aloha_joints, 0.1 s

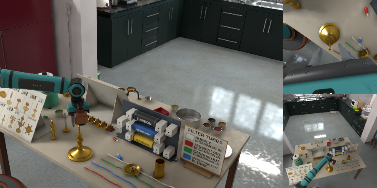R joints 28 -4 103 0 80 79, 557 -262 209, 1 -1 -100, 96 -29 1, 52. Base. Camera -71 -1615 1173, 54 70 -46, 81 -59 5
[0.484, -0.063, 1.792, -0.002, 1.402, 1.380, 0.48, 0.000, 0.000, 0.000]

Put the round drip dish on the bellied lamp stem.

[0.422, -0.081, 1.765, -0.017, 1.390, 1.296, 0.48, 0.000, 0.000, 0.000]
